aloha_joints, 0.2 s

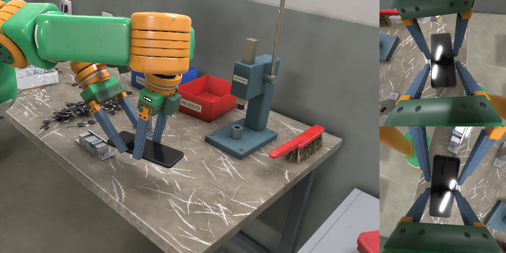R joints 26 99 -38 122 99 -72 -61, 266 -296 89, 1 16 -99, 100 -8 0, 63. L joints 73 -16 -93 73 -101 45 -8, 270 -258 90, -7 -67 -74, -99 10 0, 66. Torso joints 703. Camera -306 -587 473, 84 30 -46, 38 -92 9
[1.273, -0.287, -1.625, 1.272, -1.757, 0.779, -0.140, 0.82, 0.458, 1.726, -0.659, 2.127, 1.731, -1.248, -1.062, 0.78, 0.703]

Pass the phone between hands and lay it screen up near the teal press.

[1.275, -0.285, -1.627, 1.278, -1.764, 0.777, -0.133, 1.00, 0.456, 1.720, -0.656, 2.126, 1.727, -1.256, -1.056, 0.66, 0.703]
